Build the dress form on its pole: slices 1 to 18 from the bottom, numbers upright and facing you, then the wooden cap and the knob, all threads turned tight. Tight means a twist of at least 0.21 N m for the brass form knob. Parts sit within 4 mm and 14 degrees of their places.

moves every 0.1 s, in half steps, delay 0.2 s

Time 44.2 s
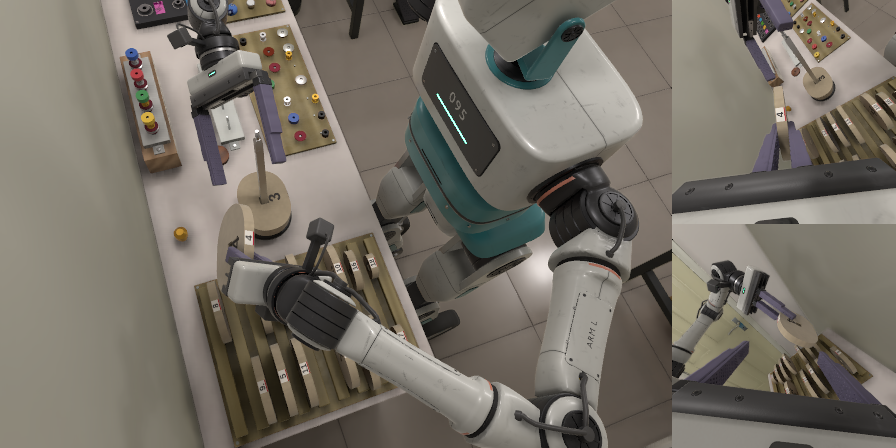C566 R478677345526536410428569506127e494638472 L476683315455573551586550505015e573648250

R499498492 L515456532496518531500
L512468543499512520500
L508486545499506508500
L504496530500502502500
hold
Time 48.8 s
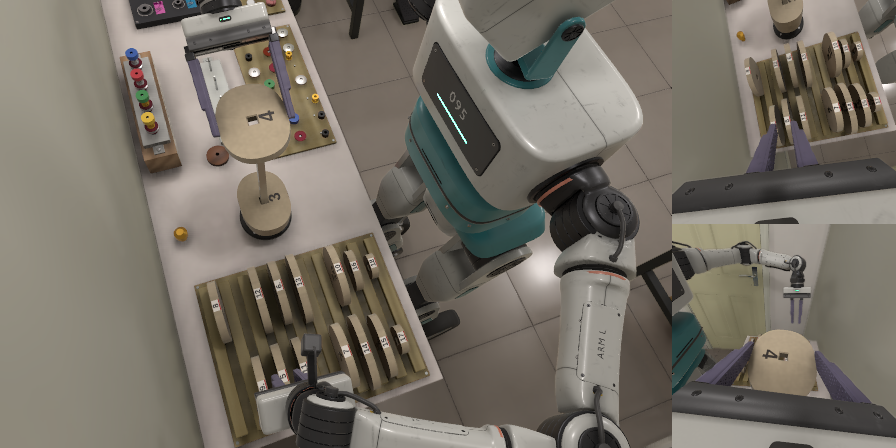C566 R480671365529549418405504469110e502640483 L496721271483595528596509527025e582655246

R500510502500500500500e500504502 L499554496
R500500500 L500528500
L498508500500498500500
hold
L500500502500500500500
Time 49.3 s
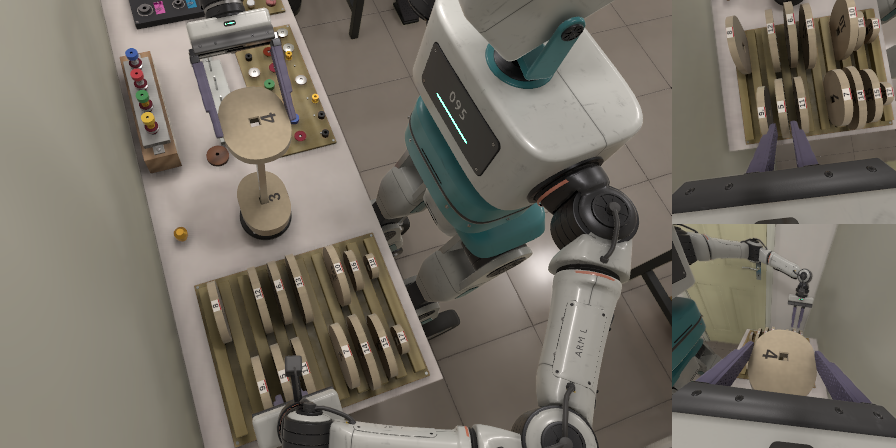C566 R480676367528550418406500467110e502641484 L497738266491596525594501533025e577660248

R500502500 L500502502
R502512500 L501514504
R504524499498498500500 L499528508
R504530499 L498540512
R502532500 L495542511
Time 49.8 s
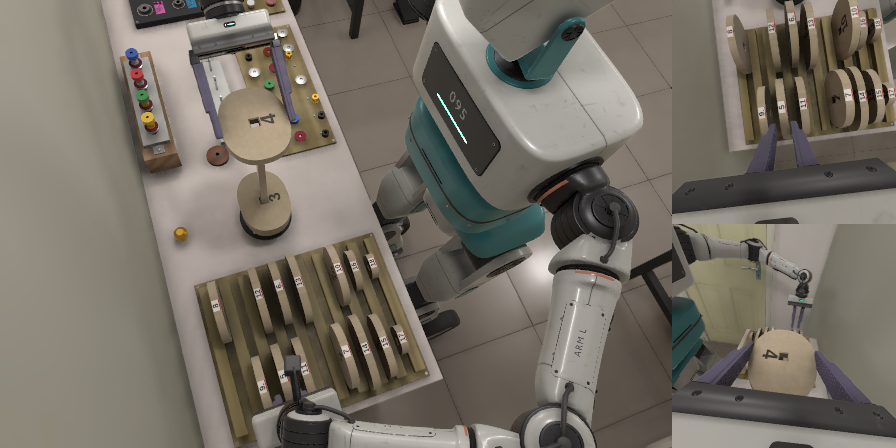C566 R480677366528550418406500467110e502642484 L497740267491596525594500533025e577661248

R500534500 L495540509
R500536500 L495534509500500500487
R500546500 L497520506
R498558500e496510499 L500506502
R500578500e491516493
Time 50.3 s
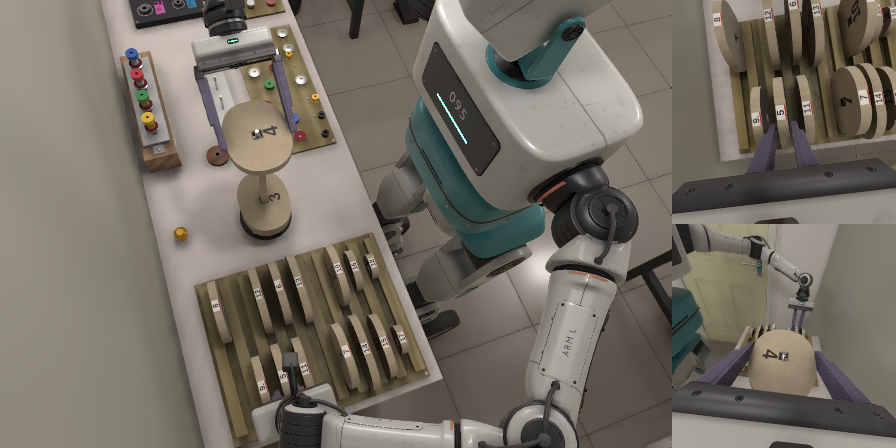C566 R481686366529549418406500466110e502645484 L496750270491596525594500533025e574665249

R500596500e486526490 L500500498500500500495e500494500
R498604502e484532488
R498604502e484536486 L500500500500500500495
R500604500e481538480
R500604500e479536479
